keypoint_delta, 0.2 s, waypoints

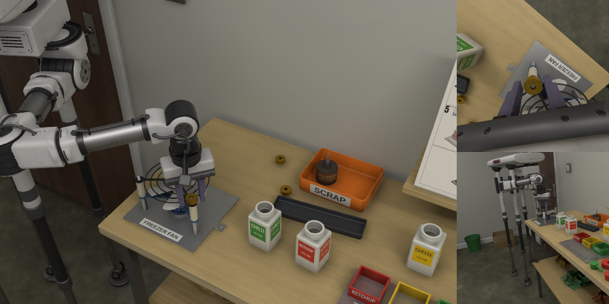R -125 875 882, 0 100 0, -96 0 -27, 37. Base. Camera 998, -3 64 76, 100 5 0

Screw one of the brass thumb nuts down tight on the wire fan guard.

R500500501466501536535501460 B500500500
